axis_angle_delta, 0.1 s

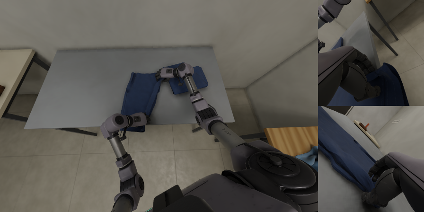R 647 -242 31, 32 24 -92, 47 80 37, 35, tips 15 22 124, 23 72 125, 5 72 125, -13 72 121, -33 73 109. L 392 13 29, 14 -3 -99, 20 98 0, 35, tips 15 -22 124, 23 -72 125, 5 -72 125, -13 -72 121, -33 -73 109. Base. Head -25 69. Camera 211 -24 726, 33 -15 -93, -42 -91 0

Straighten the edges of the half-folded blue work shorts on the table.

right position: -0.8 -1.5 0.6; gripper: 3.5; thumb: 0.0 0.0 0.0; index: 0.0 0.0 0.0; middle: 0.0 0.1 0.0; ring: 0.0 0.0 0.0; little: 0.0 0.0 0.0
left position: -0.1 0.1 2.1; rotation: -0.18 -0.75 0.64 3.6; gripper: 3.5; thumb: 0.0 0.0 0.0; index: 0.0 0.0 0.0; middle: 0.0 0.0 0.0; ring: -0.1 -0.1 0.0; little: 0.0 -0.1 0.0
base: 0.0 0.0 0.0
head: 0.1 0.0
